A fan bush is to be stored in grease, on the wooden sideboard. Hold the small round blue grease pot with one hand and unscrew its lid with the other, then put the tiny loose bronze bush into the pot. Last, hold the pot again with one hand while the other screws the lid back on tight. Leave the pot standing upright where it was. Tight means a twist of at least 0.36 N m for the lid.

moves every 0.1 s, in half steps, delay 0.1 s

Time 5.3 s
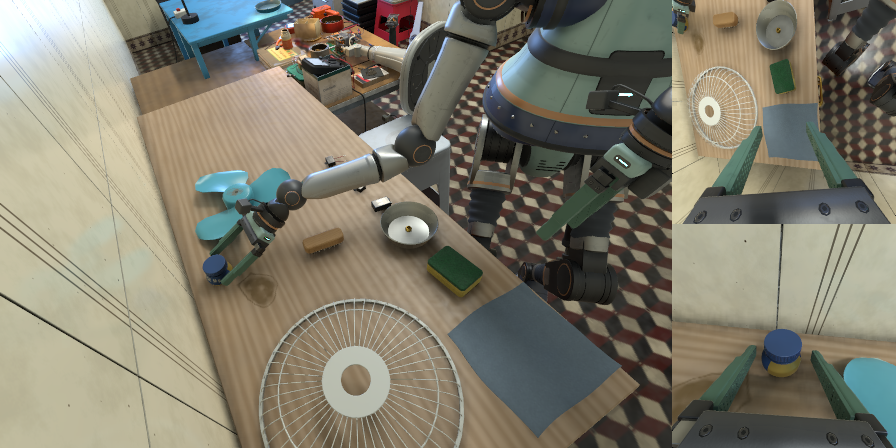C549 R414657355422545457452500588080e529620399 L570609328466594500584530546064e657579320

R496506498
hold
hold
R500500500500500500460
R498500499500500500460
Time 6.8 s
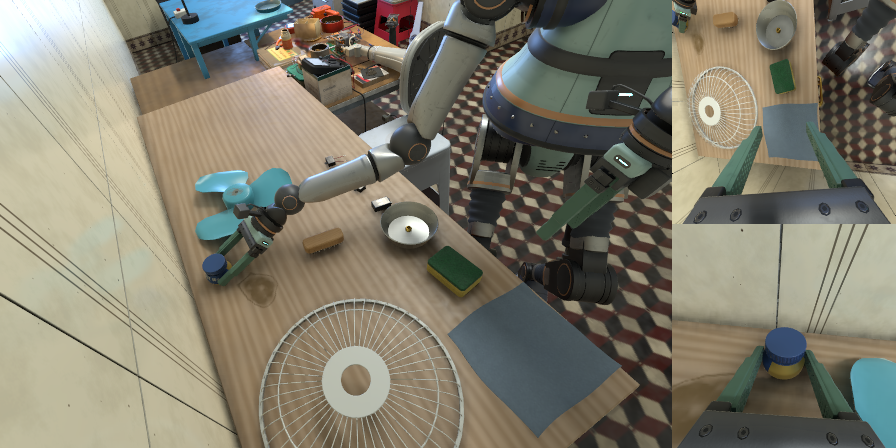C549 R413659354422545457452500588058e527619399 L570609328466594500584530546064e657578320

R500488500 L500500500498506499500
R501466498 L496502500496512498500
R505446498500498500500 L492502503494518495500
R522438495500492500500 L489502504491526491500
R545444491500486500500e532520516 L489504504491530491500
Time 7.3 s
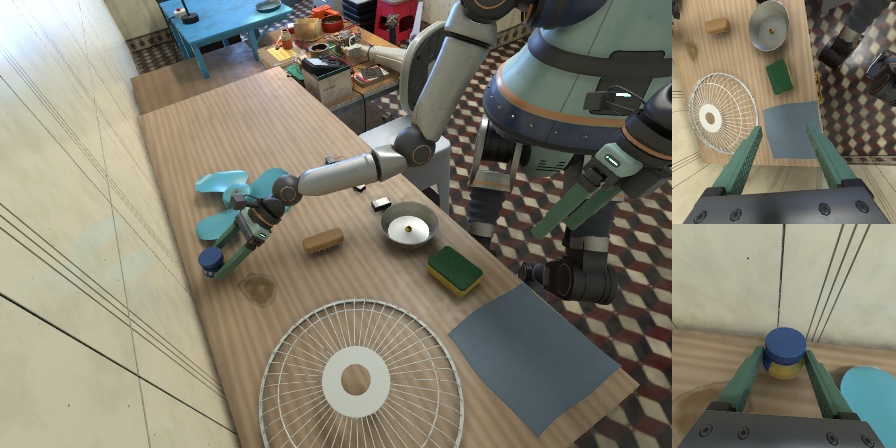C549 R414651354423546456451500587058e529619398 L569609328469595501589529536064e655577320

R573464482500476500500 L487506503491532491500
R597482479498468499500 L487506503491534491500
R610494476497462501500 L487508505491534491500
R615496474499460502500e550526562 L489510504491534491500
R617498475500460500500e545520562 L489512504491532491500
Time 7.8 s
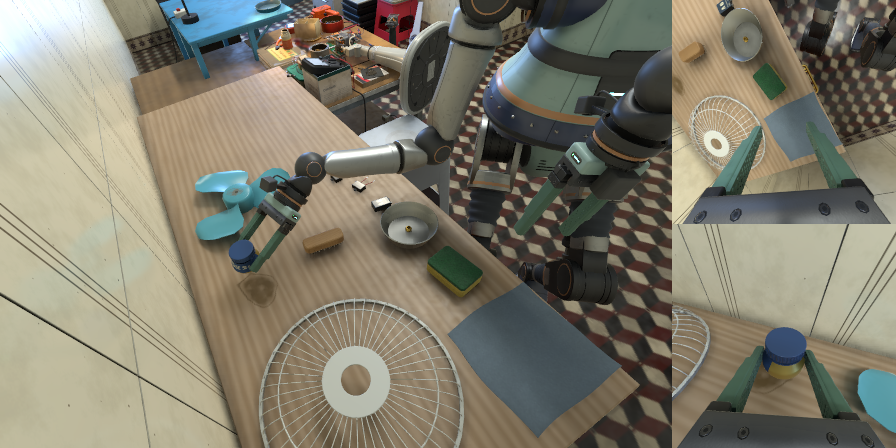C549 R438644349437545438430500571058e542626406 L566611329478598501597522504064e648573321

R620498474498460499500 L489514504494534490500
R621498477498460499500 L487514503494534490500
R620498479498460499500 L489516504495534491500
R620498479498460499500 L489518504495534491500
R621500477500458500500 L490518502495534491500
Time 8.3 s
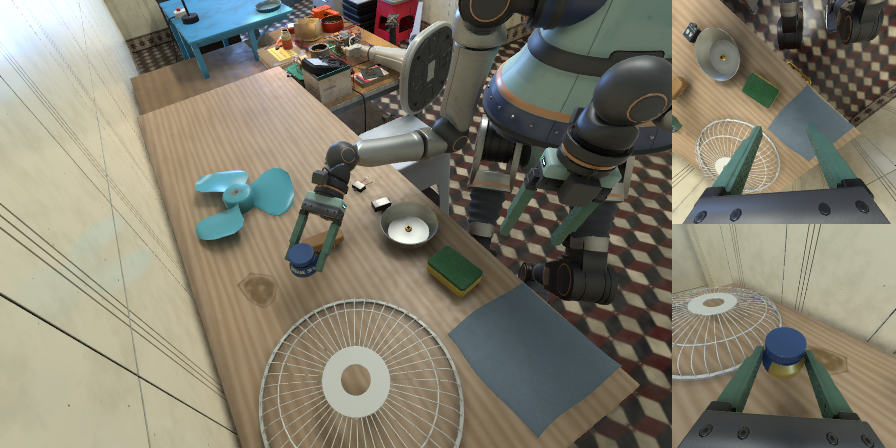C549 R470643343463546419409500542058e554630420 L563615330487599501595512472064e641570323

R620500479500458500500 L489520504495534491500
R619498480498460499500e522496537 L491522505495534491500
R619498480498462499500 L491524505498534490500
R621498481498460499500 L490524502498534490500
R621498481500460500500 L490526502499532493500
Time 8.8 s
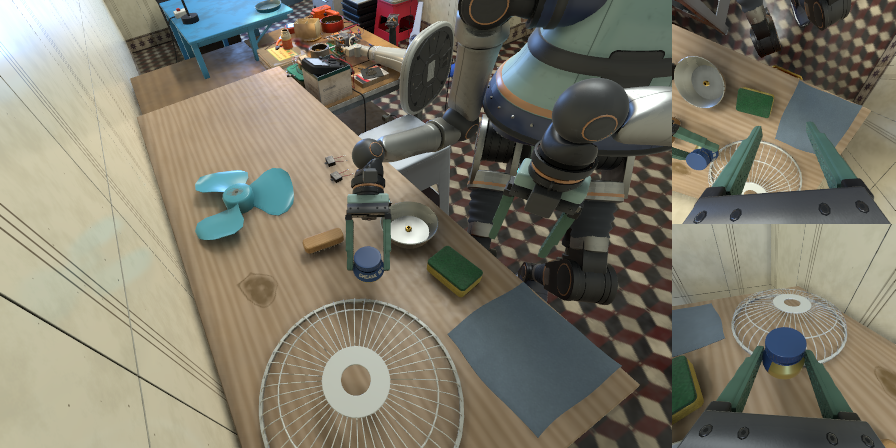C549 R502643337495546411400500506058e562629430 L560621330497600500581503442064e634569327

R618498482500460500500 L492524503500530496500
R617498484500462500500 L494520504499524497500
R618496487498462499500 L495512502500516500500
R618496487498460499500 L498506499
R616496486501462498500
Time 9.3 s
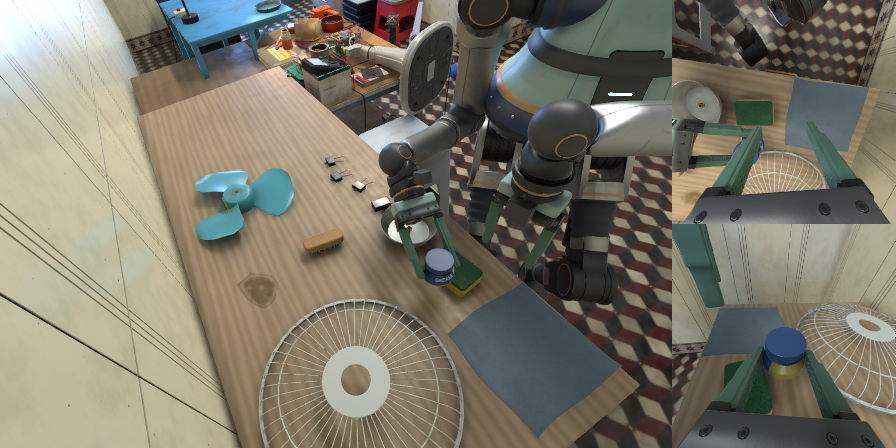C549 R538642332530545416406499466058e567629434 L558627331500600501567500426064e629569330

R605498487501466498500
R588498490500472500500
R561498494500482500500
R533498496500492500500e495500506
R514500498e483500512
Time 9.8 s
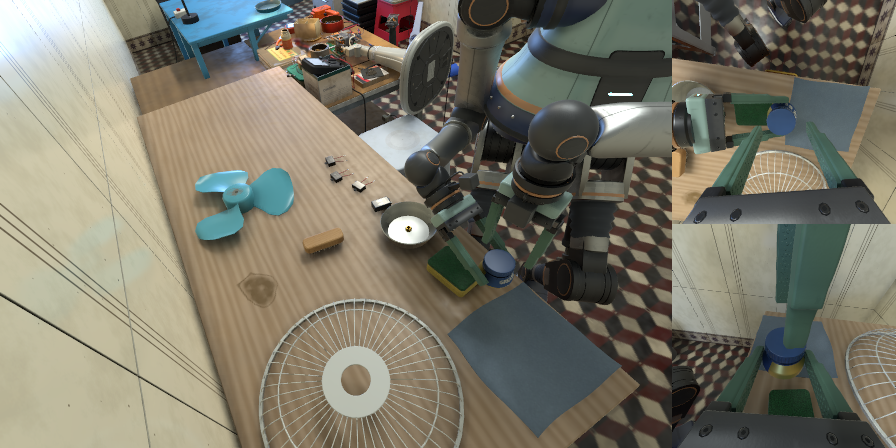C549 R559642330547546425415500447058e568629434 L558627331500600500567500426064e630569330

Re483498512
hold
R500500500498500499500
R500500500
hold
